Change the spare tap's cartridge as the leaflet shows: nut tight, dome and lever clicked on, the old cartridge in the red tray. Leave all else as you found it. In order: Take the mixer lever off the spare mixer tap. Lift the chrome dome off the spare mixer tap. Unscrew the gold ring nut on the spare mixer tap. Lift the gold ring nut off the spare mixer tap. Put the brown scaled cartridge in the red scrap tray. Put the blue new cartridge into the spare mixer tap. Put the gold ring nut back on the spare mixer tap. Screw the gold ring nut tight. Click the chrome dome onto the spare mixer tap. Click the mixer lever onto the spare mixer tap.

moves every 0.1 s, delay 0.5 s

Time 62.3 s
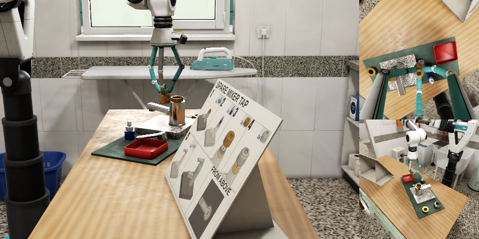C516 R490583611501600500407501464019t500485698i513508699m486508699e438486542

R487527471e480515483
R492523485e490511491
R496517495
hold
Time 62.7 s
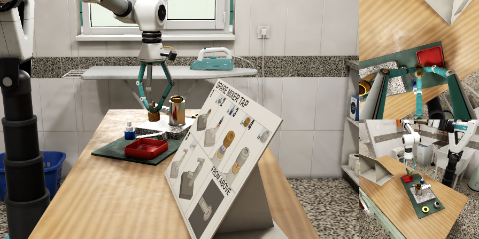C516 R482592591500600500407500464019t500485698i513508699m486508699e426491527

hold
R499500501
hold
hold
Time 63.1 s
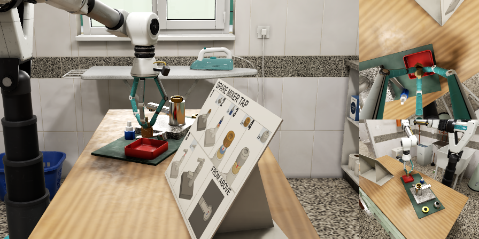C516 R478601582500600500407500464019t500485698i513508699m486508699e419495520

hold
Ri472486488m529486487
hold
R500498502
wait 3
R499499501
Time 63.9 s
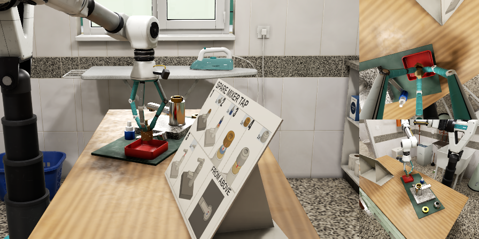C516 R478603582500600500407500464019t500485698i513508699m486509699e419496520

hold
R499500501
R499508501501500501500
R499517501501500503500
R498524501
R499525502501500502500
R499521502t500517494i472486488m530485487
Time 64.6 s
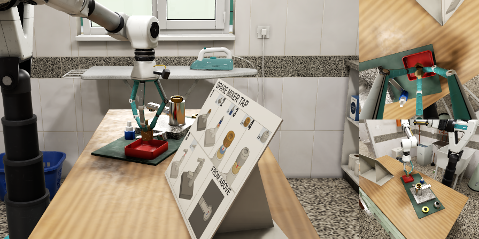C516 R478603582500600500407500464019t500485698i513509699m486509699e419496520

R498515501
R498508501
hold
R499501501
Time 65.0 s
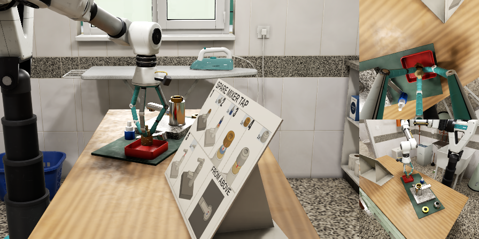C516 R478608582498600501407498464019t500485698i513509699m486509699e420498521

hold
hold
hold
Rt500509497i486493495m516493494
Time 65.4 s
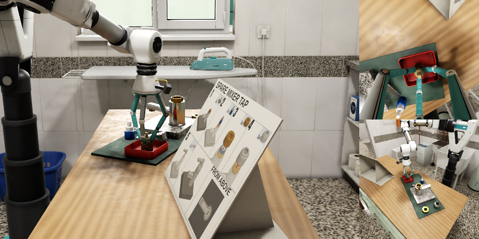C516 R478613582497600501407498464019t500485698i513509699m486509699e421501522

Rt500499500i500500501m500500501
Ri501500500m499500500
Rt500499500i501501500m499501500
Rt500499500i502501500m499501499
Rt500498500i503502501m498501500
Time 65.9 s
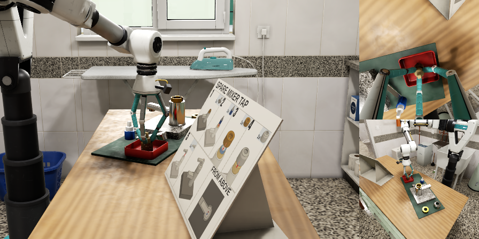C516 R478613582497600501407498464019t500485698i513509699m486509699e421501522

Rt500492501i508504501m494504500
Rt500491501i510505501m494504500
Ri506502500m496502500
Rt500499500i501500500
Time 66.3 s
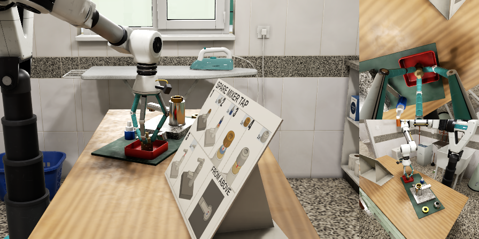C516 R478613582497600501407498464023t500483698i514510698m483510700e421501522

R499490502
R498474502
R495461511
R487456526e500480501
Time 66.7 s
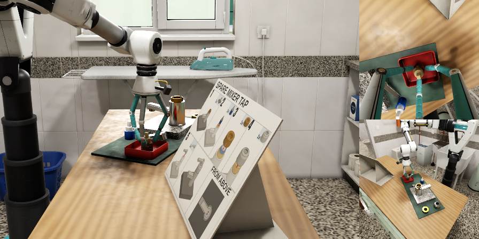C516 R478613582497600502407498464040t500474699i523514700m478514699e421501522

R479462545499500499500e509482508
R472474560e518486515
R469485567499500499500e524493521
R469491568499500499500
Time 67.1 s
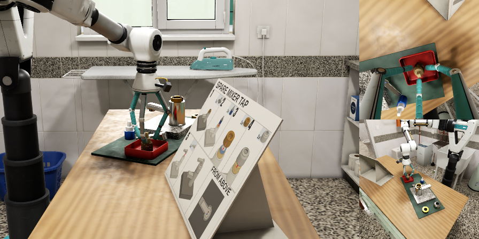C516 R478610582497600502407498464040t500474699i523513700m477513699e421500521

R471497562499500499500
R476502552
R482509538
R489513522
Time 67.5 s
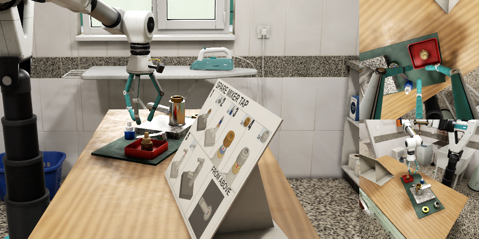C516 R472599595499600501407499464040t500474699i523513700m477513699e423495523

R494513510
hold
hold
hold
